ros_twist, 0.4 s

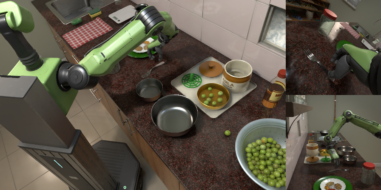R 480 -372 59, -6 -4 -100, 37 93 -6, 32, tips 15 23 124, 23 70 125, 6 71 125, -10 40 66. Base. Camera -472 -617 894, 61 24 -76, 20 -97 -15

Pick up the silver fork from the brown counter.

twist: {linear: {x: -0.012, y: -0.002, z: -0.069}, angular: {x: -0.05, y: -0.07, z: -0.11}}
gripper: {position: 0.032}
thumb: {thumb_x: 0.000, thumb_y: 0.000, thumb_z: 0.000}
index: {index_x: 0.000, index_y: 0.000, index_z: 0.000}
middle: {middle_x: 0.000, middle_y: 0.000, middle_z: 0.000}
ring: {ring_x: 0.000, ring_y: 0.000, ring_z: 0.000}
cmd_vel: {linear: {x: 0.000, y: 0.000}, angular: {z: 0.000}}
